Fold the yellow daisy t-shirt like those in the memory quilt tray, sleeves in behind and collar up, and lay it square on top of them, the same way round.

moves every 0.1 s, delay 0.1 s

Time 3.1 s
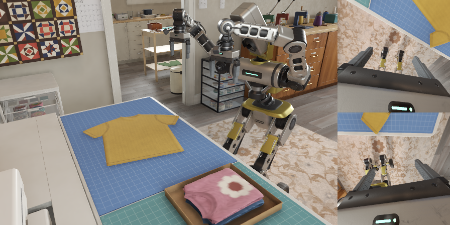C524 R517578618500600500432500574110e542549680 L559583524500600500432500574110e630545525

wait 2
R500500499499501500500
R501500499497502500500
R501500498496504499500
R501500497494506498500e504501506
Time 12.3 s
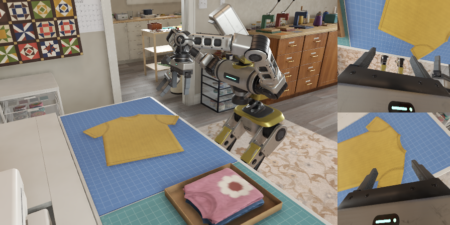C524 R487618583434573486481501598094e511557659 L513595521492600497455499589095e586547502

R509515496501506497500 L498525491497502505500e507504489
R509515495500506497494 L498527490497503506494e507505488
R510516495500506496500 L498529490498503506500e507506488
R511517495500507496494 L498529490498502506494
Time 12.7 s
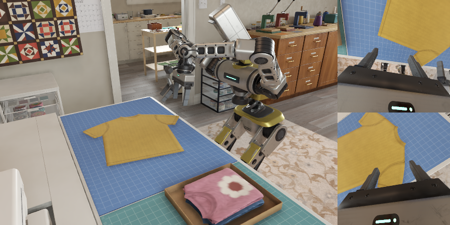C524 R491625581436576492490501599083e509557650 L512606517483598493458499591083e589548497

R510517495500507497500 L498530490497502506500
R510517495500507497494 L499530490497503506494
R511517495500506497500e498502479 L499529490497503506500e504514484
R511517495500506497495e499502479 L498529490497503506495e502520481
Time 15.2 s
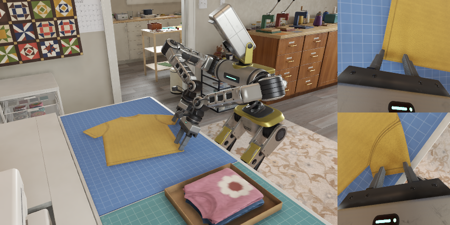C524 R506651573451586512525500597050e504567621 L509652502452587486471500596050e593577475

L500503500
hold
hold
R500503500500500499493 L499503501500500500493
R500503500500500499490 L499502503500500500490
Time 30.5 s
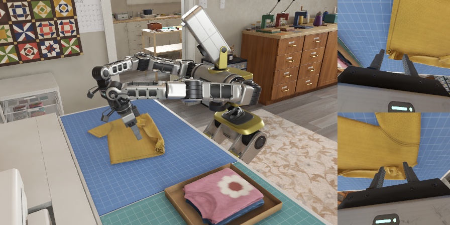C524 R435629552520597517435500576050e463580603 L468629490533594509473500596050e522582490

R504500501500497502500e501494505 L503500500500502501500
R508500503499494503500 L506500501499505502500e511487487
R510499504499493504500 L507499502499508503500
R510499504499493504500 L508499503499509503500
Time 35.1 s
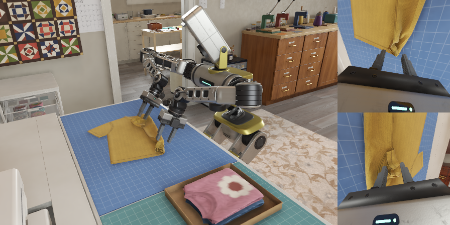C524 R463642560452577457443436448035e468582650 L492640496459590489587543525044e566574454

R494496503500492500500 L499502500
R494496503500491500500 L499502500
R493497504500490500500 L499502500
R492497504500490500500 L499502500
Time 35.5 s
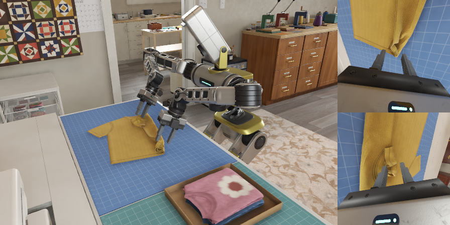C524 R460640562459577451451436441035e472584658 L492641496459590489587543525044e565575454

R492498504500489500500 L499503499e500496501
R492498504500489500500 L499503499e499497501
R493499504500489499500 L499502500
R493500504500488500500 L499503500
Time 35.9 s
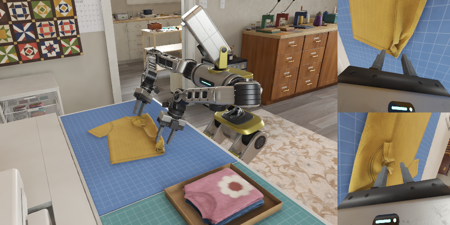C524 R457639563467577445461436434035e477586665 L491642496459590489587543525044e565574454

R492501504500488500500 L499503500
R492501504500488500500 L499503499
R493502503500487500500 L499504499
R493503503500487500500 L499504500
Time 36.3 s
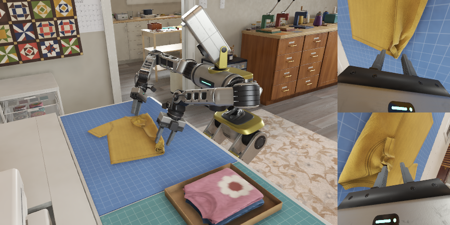C524 R454640565479577440474436428035e480589668 L491644496459590489587543525044e564575454

R493504503500488500500 L499503500
R494505503500488500500 L499502499
R495505502500488501500 L498502500
R496506502500488501500 L498503500
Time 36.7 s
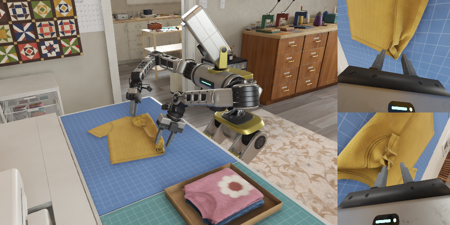C524 R451642567490577437488436424035e480590669 L490645495459590489587543525044e564575454

R497506501500489500500 L499503500
R497506501500490500500 L499503500
R497506500500490500500 L499502500
R498506500500490500500e495497493 L499502500
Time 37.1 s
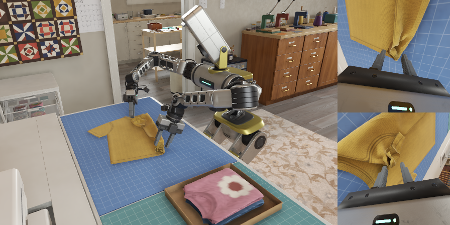C524 R449644567501577436501436423035e479591668 L490646496459590489587543525044e563576454

R499506500500491500500
R500505500500492500500 L500501499
R500506500500493500500
R500505499500495500500 L500501500
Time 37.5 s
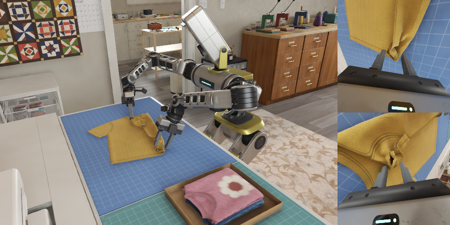C524 R449647567510577437511436424035e476591665 L490647495459590489587543525044e563576454

R500503499500497500500
hold
hold
R500501498
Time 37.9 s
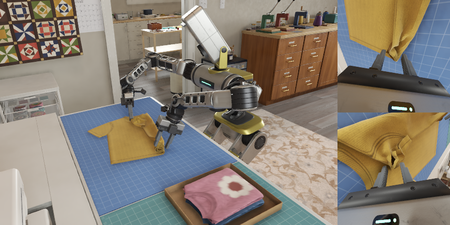C524 R449648567512577437514436425035e475591664 L490647495459590489587543525044e563577454

R501501496
R501501494
R501501493 L500500500500500500495
R501501493
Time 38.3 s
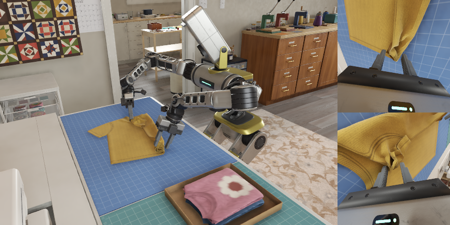C524 R449648565512577437514436425035e475591663 L490647495459590489587543525044e563577454

R502501493 L500500500500500500491
R501501495
R501501497500500500493 L500500500500500500493
R500502499
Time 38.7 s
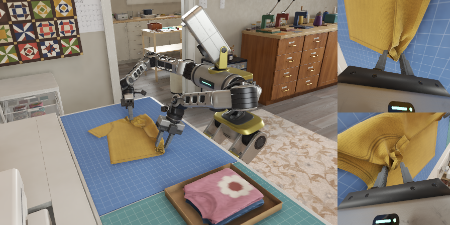C524 R450648563512577437514436424035e473591661 L490647495459590489587543525027e563577454

R500503501500500500493 L500500500500500500493
R500502503
R500502503500500500490 L500500500500500500493
R499503503500500500490
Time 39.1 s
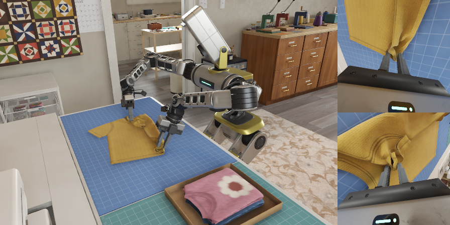C524 R450649563512577437514436424012e473591661 L490647496459590489587543525013e563577454

R499503503500500500494 L499500500500500500494
R499503504500500500494 L500500500500500500494
R499503504 L500500500500500500495
hold
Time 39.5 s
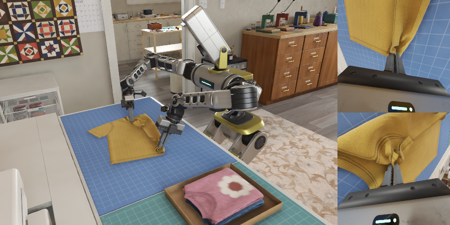C524 R449650565512577437514436424004e474592662 L490647496459590489587543525003e563577454

hold
R500501500500500500500
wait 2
R501499500501501500500 L501499500
R502496500503502500500 L501498500500500499500
R503492500504503501500 L502496500
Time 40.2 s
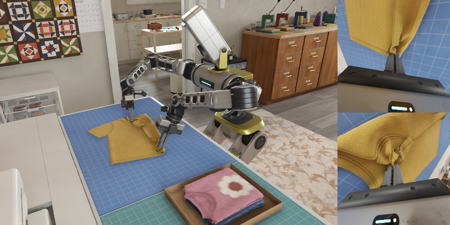C524 R449650565512577437514436424004e474592662 L490647495459591489587543525003e563577454

R505490500506505501500 L504495500500500499500
R506487500507506501500 L505494500500500499500
R506485500508507501500e500484496 L505493500501500498500
R506485500508507501500e500483495 L505493500
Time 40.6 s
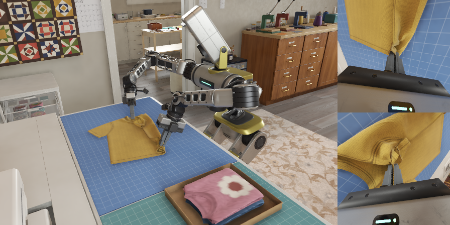C524 R451646565507582443509443418004e474588662 L491645495460591489588541525003e564575454

R507486500508507500500 L505493500500500499500
R507487500507506500500 L505494500500500498500
R505488500506505500500 L504495500
R504491500505504500500 L502496500
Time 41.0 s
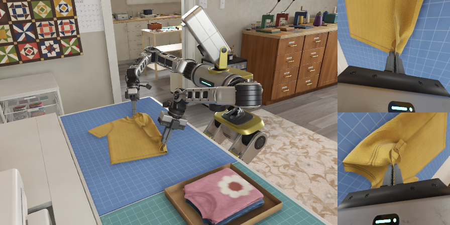C524 R454640565501588453500453412004e474582659 L494642495463592489589539525003e566574454

R503495500504503501500 L502497501
R501498500
R500499500
hold
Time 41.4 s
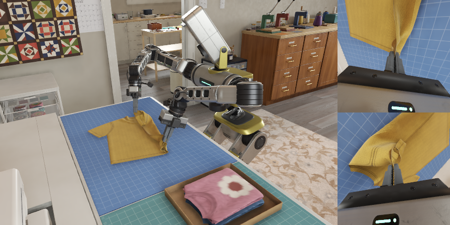C524 R456637565498591458496458409004e474579658 L494641496463592489589538525003e567574454

hold
hold
R502497500501502499500 L500499499501500499500
R503493501502503499500 L501497499
R505491501503504499500 L502496499500500499500
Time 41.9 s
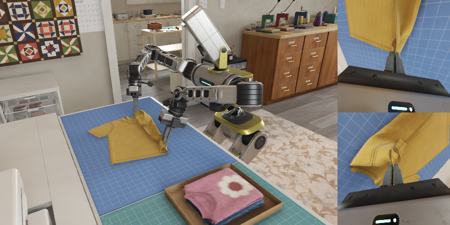C524 R456636565498591459494459409004e474578657 L494640495464593490589537525003e567574454

R506490502504505499500 L503496500500500499500
R507489502504506499500 L503496500
R507489502505506498500 L503496499500500499500
R508489502505507498500e502486493 L503496499501500498500
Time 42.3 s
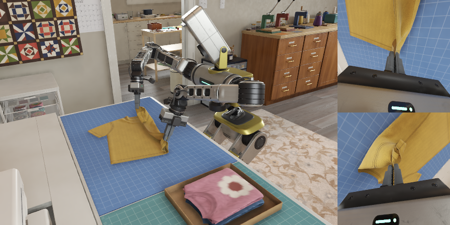C524 R459631566496593465486464408004e474575656 L496638495465593490590536526003e568573454

R509489502505507498500 L503496500501500498500
R510488503505507498500 L504496500
R510488503506508498500 L504496500500500499500
R511489503506508498500 L505496500500500498500
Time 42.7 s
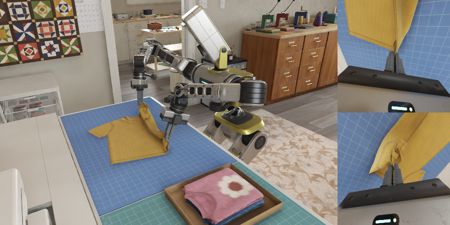C524 R463626567496596472475472407004e475570654 L497637495467594491590534526003e569572454

R512490503506508498500 L505497500501500498500
R512491503506508498500 L505498500501500498500
R513491503505508498500 L505499500
R513491504505507498500 L505499501500500498500
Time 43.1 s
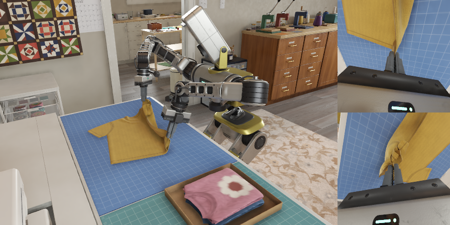C524 R468622568496598482462481409004e476565650 L499635495470595492591531526003e570572454

R513492504506507498500 L505499501501500498500
R513493503506508498500e505486492 L504499501
R513494503505507498500 L505500501500500499500
R513495504505506498500 L505500501500500498500
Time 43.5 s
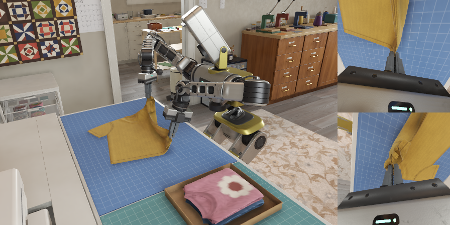C524 R474618570497599490451490413004e478560647 L502635495472596492592529526003e571572453

R512495504505506498500 L504501501e501497501
R511496503504506499500 L504501501501500499500e502497501
R511497503504506499500 L505501501
R510498503503505499500 L504501501500500499500
